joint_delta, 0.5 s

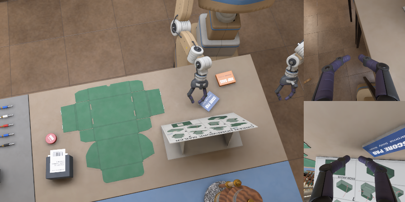R joints 31 9 -21 82 -9 -74 -62, 581 -232 53, 58 -7 -81, 0 100 -9, 20, tips 0 -19 146, 0 18 146. L joints 90 28 -117 82 -40 -27 -130, 580 253 65, 59 0 -81, 0 -100 0, 19, tips 0 18 146, 0 -18 146. Torso joints 482. Base. Camera 1092 -511 1545, -33 2 -94, 3 100 1

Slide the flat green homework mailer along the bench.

R499500503499499502499499t500499500i500500500 L500498500499498500501501t500500500i500500500 B501405515
